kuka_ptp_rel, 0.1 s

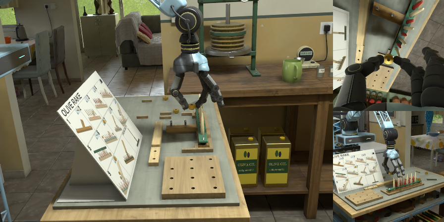R joints 3 52 -4 81 4 47 -24, 842 -68 169, 0 0 -100, 96 29 0, 22, tips 0 -23 175, 30 95 177, 0 22 178, -30 95 176. Torso joints 676. Base. Camera 835 -1228 565, -6 94 -34, 100 5 -5

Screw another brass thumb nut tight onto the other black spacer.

PTP_REL {A1 0.73, A2 1.89, A3 0.05, A4 -2.43, A5 -0.02, A6 0.53, A7 -0.56}
GRIP(7.0)
